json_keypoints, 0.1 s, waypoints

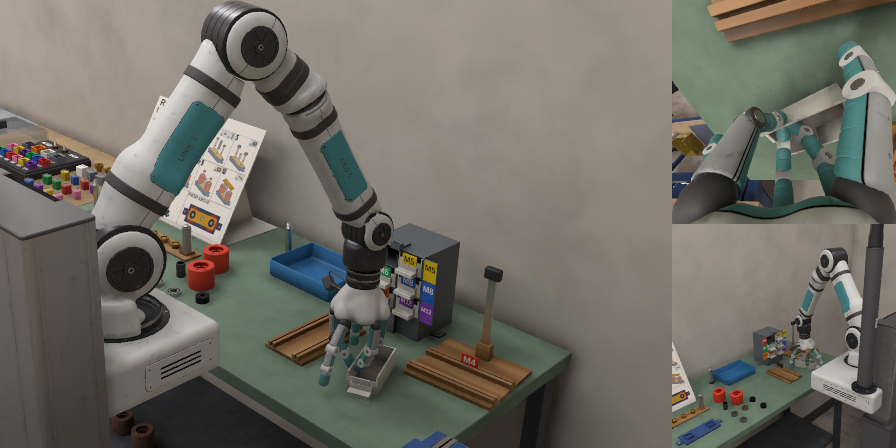R 458 -127 36, -9 -4 -99, 42 -91 0, 1, tips 0 -7 145, 89 -29 145, 6 7 148, -5 7 147, -89 -29 145. Base. Camera -561 -976 852, 69 62 -38, 68 -73 4
{"arm": {"points": [468.8, -121.7, 155.5, 453.2, -117.4, 36.1, 461.9, -136.4, 36.1], "thumb": [0.0, -7.1, 145.0], "index": [88.7, -29.0, 144.8], "middle": [6.2, 7.3, 147.7], "ring": [-5.5, 6.5, 146.8], "little": [-89.1, -28.8, 144.7]}, "base": [0.0, 0.0, 0.000]}

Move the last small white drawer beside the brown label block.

{"arm": {"points": [469.3, -121.1, 155.9, 453.0, -117.1, 36.6, 462.0, -136.4, 36.6], "thumb": [0.0, -7.1, 144.4], "index": [88.7, -29.1, 144.7], "middle": [6.2, 7.8, 146.8], "ring": [-5.3, 7.4, 146.7], "little": [-89.2, -28.8, 144.6]}, "base": [0.1, 0.3, 0.000]}
